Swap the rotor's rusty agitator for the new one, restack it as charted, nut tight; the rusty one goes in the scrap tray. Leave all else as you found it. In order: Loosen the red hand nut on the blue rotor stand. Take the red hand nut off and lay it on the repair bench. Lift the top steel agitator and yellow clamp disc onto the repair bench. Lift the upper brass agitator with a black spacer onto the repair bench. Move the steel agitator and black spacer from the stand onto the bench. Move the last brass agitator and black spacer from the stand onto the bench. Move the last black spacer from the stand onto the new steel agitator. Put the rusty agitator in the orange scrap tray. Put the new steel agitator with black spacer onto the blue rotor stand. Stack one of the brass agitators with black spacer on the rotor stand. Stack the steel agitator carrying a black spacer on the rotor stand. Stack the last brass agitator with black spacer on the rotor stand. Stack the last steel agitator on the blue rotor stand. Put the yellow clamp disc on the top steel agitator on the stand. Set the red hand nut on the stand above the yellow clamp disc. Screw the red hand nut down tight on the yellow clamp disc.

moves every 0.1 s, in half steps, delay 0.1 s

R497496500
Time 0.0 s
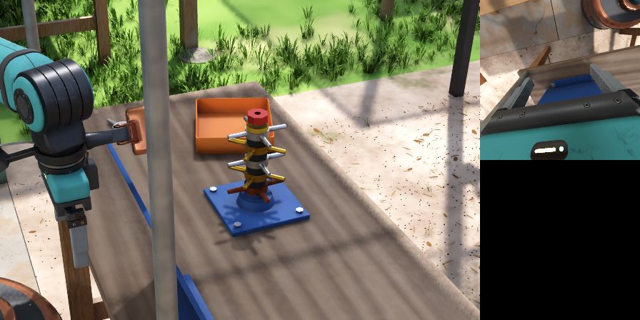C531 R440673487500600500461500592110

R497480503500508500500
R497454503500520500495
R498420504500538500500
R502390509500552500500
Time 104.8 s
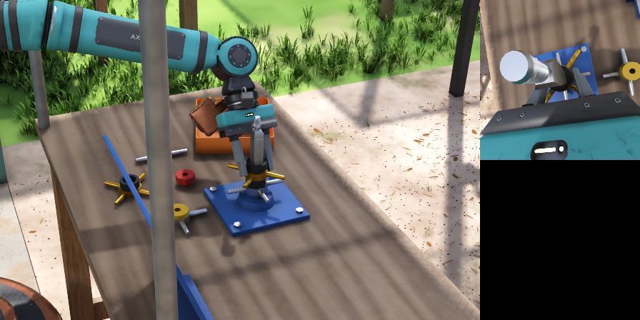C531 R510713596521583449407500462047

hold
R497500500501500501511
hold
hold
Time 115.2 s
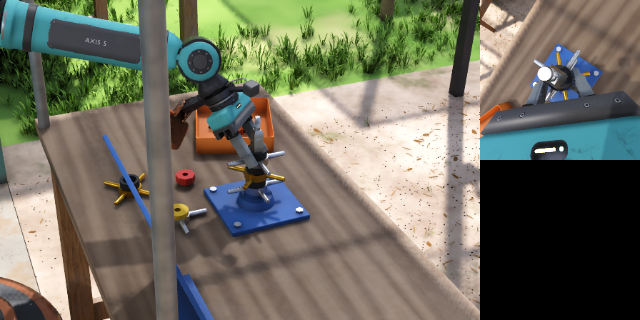C531 R511705596551583479462500408047

hold
R497498500500500500510
hold
hold
hold
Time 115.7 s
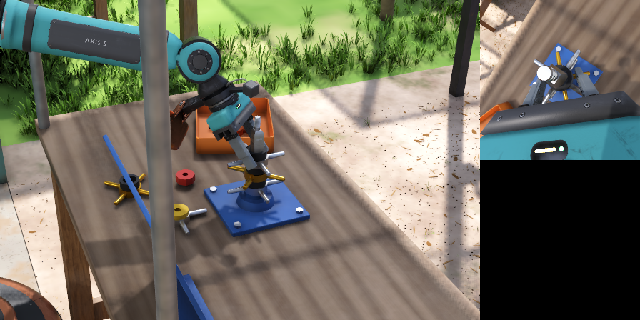C531 R511705596551583479462500408057

R499484501
R499458501
R499426501
R497398500
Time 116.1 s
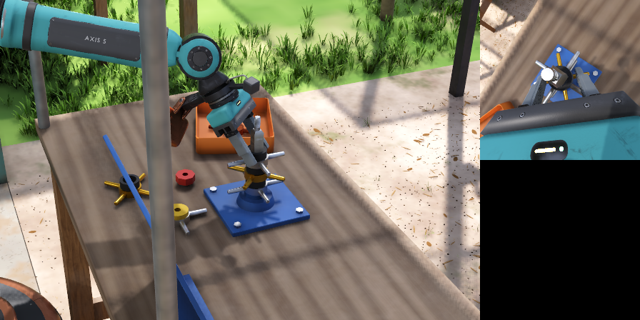C531 R511698597551583479462500408057

R487396501501504499500
R470412503501510499500
R440446509500518500500
R406480516500528500500
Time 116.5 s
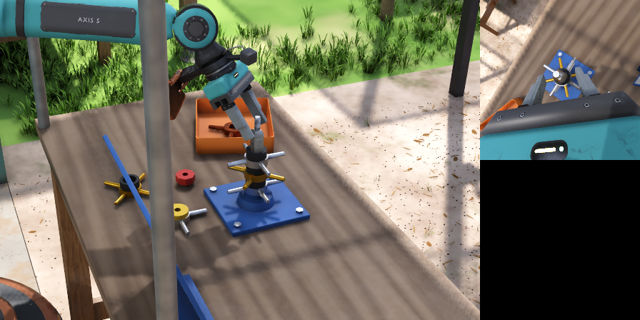C531 R508686597550584477458500409057

R380508520500534500500
R366528520500538500500
R363540520500540500500
R363548520500540500500
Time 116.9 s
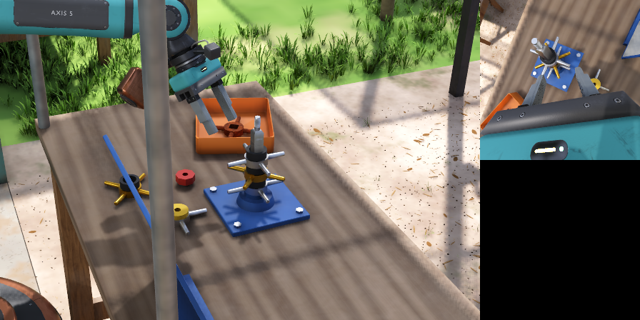C531 R488689600545583468441500419057

R365552521500540500500
R365556521500540500500
R367560521500540500500
R370568521501540501500
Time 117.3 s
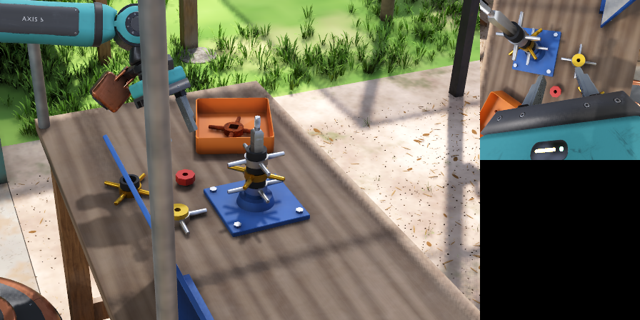C531 R467698604537583458424501435057

R376576519501540501500
R387588516500540503500
R406592513500538503500
R435586509501532501500
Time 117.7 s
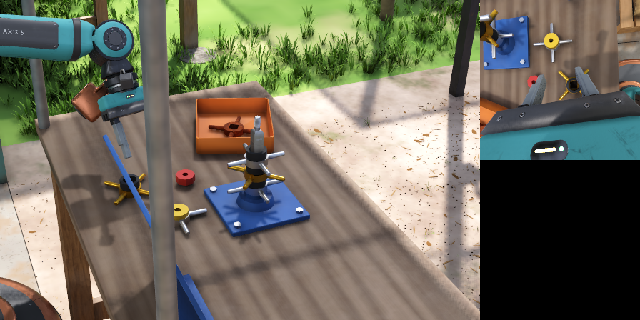C531 R449711607527583451412501453057

R460566504501522501500
R480540502501512501500
R490518501501506501510
hold
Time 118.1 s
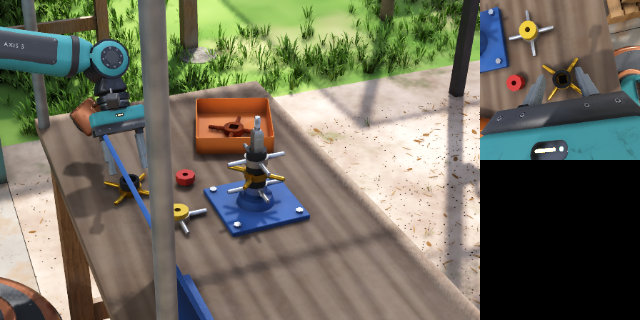C531 R444720608521583449408500462067

hold
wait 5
R500500500
hold
hold
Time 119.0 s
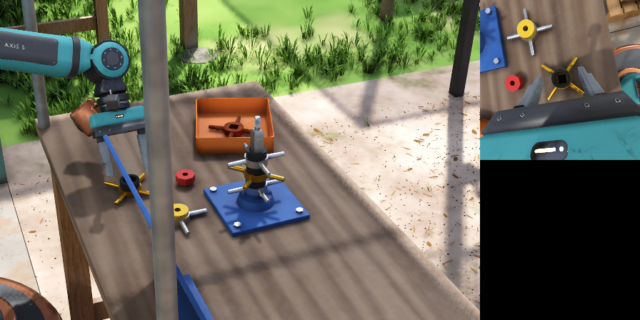C531 R444720608521584449407500462067

R499498499
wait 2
R499514499
R499532499500500500497
R499550499
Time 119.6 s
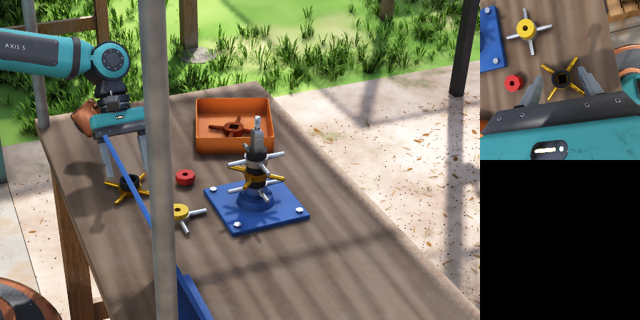C531 R444722608521583449407500462064

R499556499
R499548499
R499532499
hold
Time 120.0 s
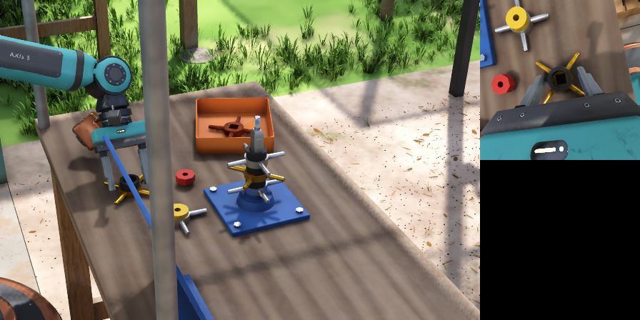C531 R444730608521583449407500462064

hold
hold
R500500500500500500470
hold
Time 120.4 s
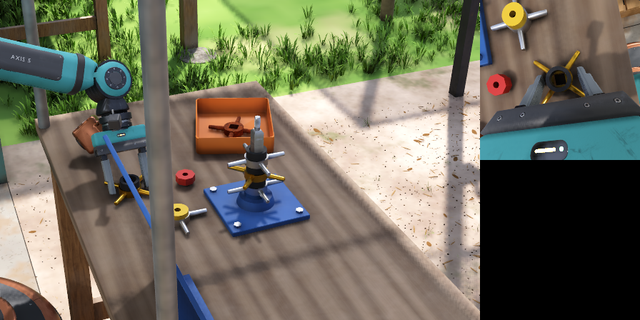C531 R444731608521583449407500462047

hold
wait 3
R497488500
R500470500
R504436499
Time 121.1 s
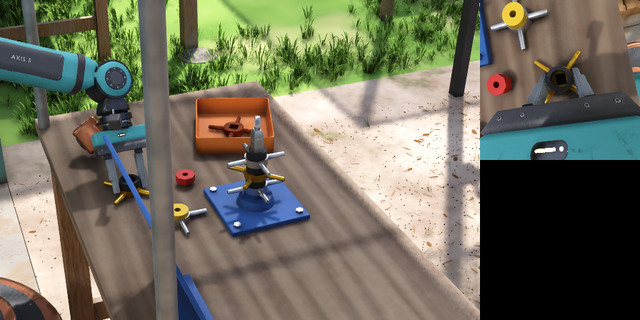C531 R444730608521584449407500462047

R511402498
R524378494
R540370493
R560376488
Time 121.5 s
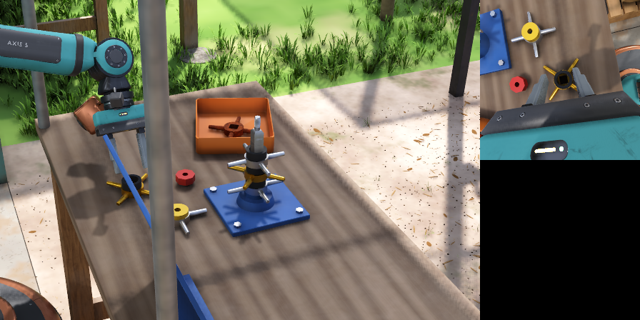C531 R448713607521584449408500462034

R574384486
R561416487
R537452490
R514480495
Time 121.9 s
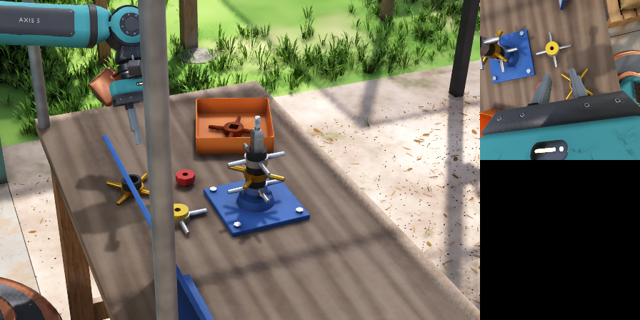C531 R457699605520584449407500462034

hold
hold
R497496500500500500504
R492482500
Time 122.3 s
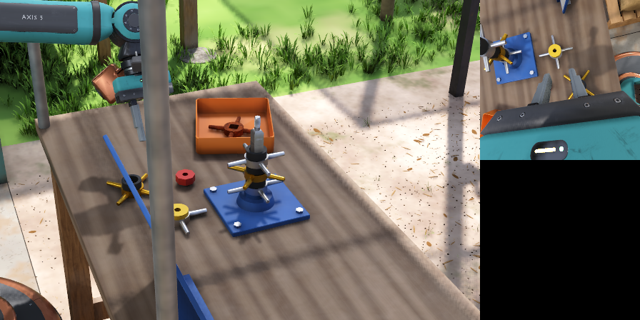C531 R458698605521584449407500462038

R483470502500500500504
R464480506
R447504508500500500507
R443546509
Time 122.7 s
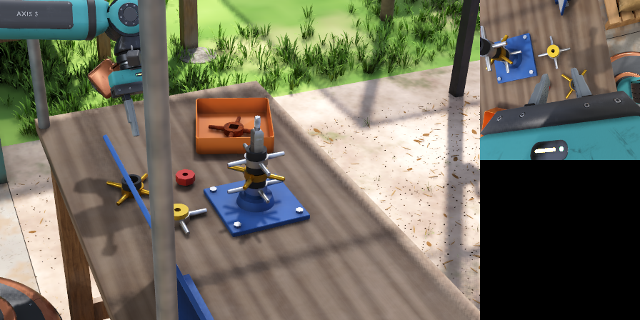C531 R454696606521584449407500462049

R446580509500500500507
R460604507
R472612504
R483598502
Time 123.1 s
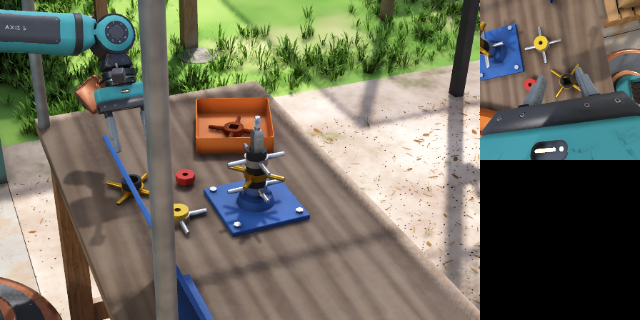C531 R447710607521583449407500462056

R490576501
R494546500
R497522500501500499511
hold
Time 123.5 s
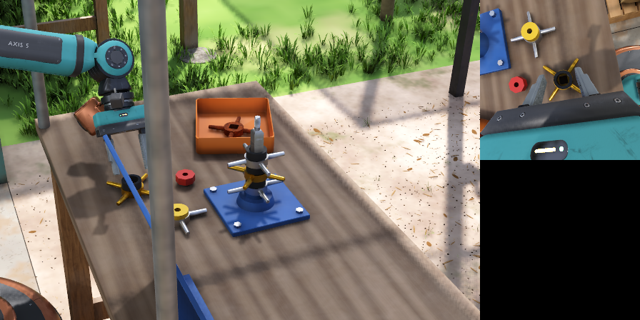C531 R446720608521583449407500462067

hold
hold
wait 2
R497516500
R496534501500500500497
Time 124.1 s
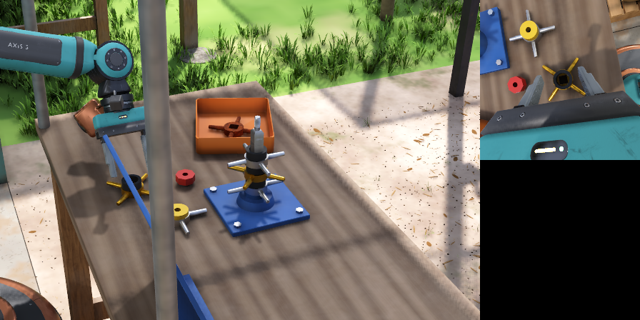C531 R446722608521583449407500462067

R494550503
R496556501
R496546501
R497532500
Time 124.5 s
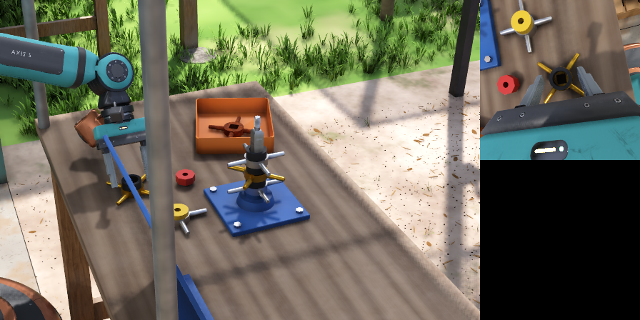C531 R445729608521583449407500462064

R497516500
hold
R500500500500500500500
R499498499500500500470
